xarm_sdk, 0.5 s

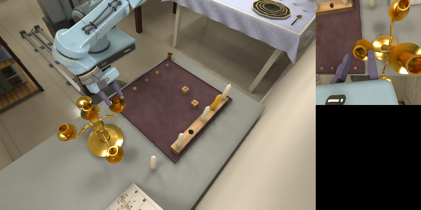R 594 -253 219, 52 7 -85, 12 -99 0, 41. Camera 941 -390 684, -39 42 -82, 72 70 2
arm.set_servo_cartesian([593.7, -252.7, 218.6, -179.8, -31.6, 6.9])
arm.set_gripper_position(486)

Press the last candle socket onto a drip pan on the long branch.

arm.set_servo_cartesian([562.4, -230.4, 249.2, -179.9, -31.7, 10.6])
arm.set_gripper_position(511)
